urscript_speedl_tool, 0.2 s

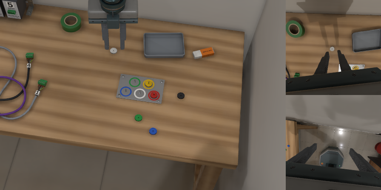R 140 857 144, 0 100 0, -15 0 -99, 128. L -53 1104 824, 0 100 -1, 100 0 3, 33. Camera 1152, 2 86 51, 100 -3 0

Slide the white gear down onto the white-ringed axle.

speedl(in_tool([0.000, 0.000, 0.000, 0.00, 0.00, 0.00]), a=5) # right
rq_move(0) # right
speedl(in_tool([0.016, -0.009, 0.030, 0.00, 0.00, 0.00]), a=5) # left
rq_move(190) # left
